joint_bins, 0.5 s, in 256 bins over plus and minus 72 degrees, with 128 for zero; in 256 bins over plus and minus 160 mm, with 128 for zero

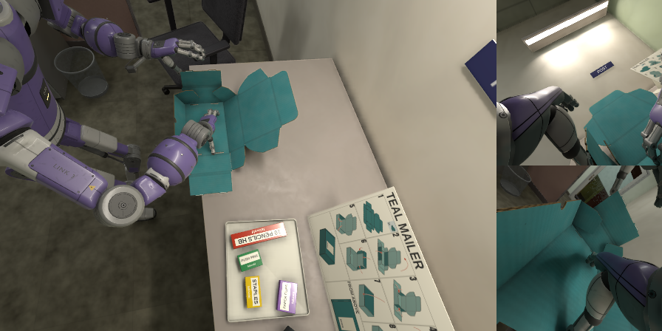R joints 69 37 -73 93 64 -39 -43, 500 -36 -3, 35 0 -94, 6 100 2, 96, tips 15 -37 105, 20 130 107, 4 130 108, -13 130 105. L joints 7 41 -20 136 -37 -32 66, 449 149 173, 76 -17 -63, -61 13 -78, 96, tips 13 11 122, 21 -106 124, 4 -106 126, -12 -107 121. Torso joints 456. Base. Camera 480 -537 810, 15 40 -91, 98 -16 9

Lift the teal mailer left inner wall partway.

128 128 128 128 128 128 128 255 128 128 128 129 128 128 128 128 128 128 128 128 134 133 122 132 140 115 122 255 129 127 129 128 128 128 128 128 128 128 128 128 128 128 128 128
